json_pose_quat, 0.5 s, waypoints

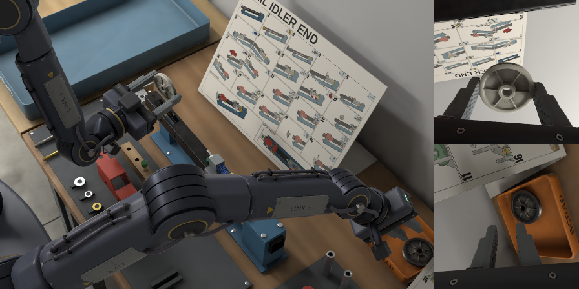R 738 -441 103, 62 -28 -73, -67 30 -68, 22. L 521 82 171, 98 18 0, -18 96 21, 64. Base. Camera 54 -800 1206, 36 52 -78, 82 -57 0
{"right": {"position": [0.738, -0.441, 0.103], "rotation": [0.199, -0.507, 0.780, -0.308], "gripper": 0.022}, "left": {"position": [0.521, 0.082, 0.171], "rotation": [0.694, 0.011, 0.707, 0.138], "gripper": 0.064}, "base": [0.000, 0.000, 0.000]}

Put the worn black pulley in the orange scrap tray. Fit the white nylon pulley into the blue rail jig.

{"right": {"position": [0.676, -0.384, 0.188], "rotation": [0.172, -0.593, 0.752, -0.232], "gripper": 0.029}, "left": {"gripper": 0.054}, "base": [0.000, 0.000, -0.001]}
